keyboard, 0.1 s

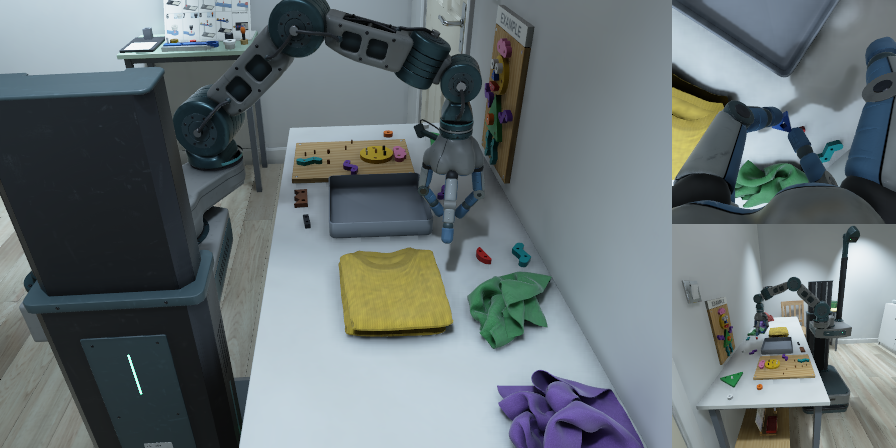R 205 555 919, 0 100 0, 98 0 -20, 17, tips 0 -16 158, 111 0 148, 0 20 158, -111 0 148. Base. Camera 644, -2 54 84, 100 3 0

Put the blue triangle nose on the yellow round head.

> a7 w27 q1 x15
